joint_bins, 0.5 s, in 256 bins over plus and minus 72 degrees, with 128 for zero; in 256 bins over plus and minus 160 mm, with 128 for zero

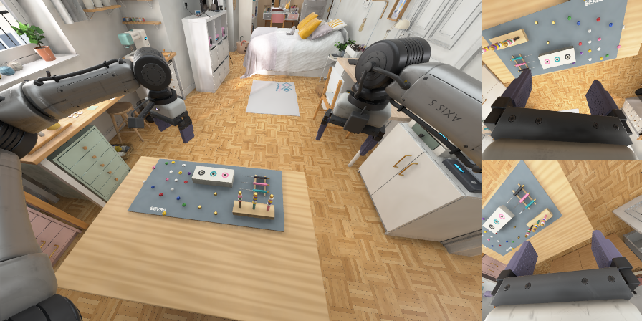R joints 112 5 -98 54 -69 98 -131, 624 -13 431, 0 0 -100, 0 -100 0, 94. L joints 132 68 -118 104 107 -98 34, 456 419 394, 0 0 -100, 0 100 0, 94. Torso joints 374. Base. Camera 227 42 701, 56 35 -75, 53 -85 0

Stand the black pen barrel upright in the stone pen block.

128 128 128 127 128 128 128 255 128 128 128 128 128 128 128 255 128 118 150 115
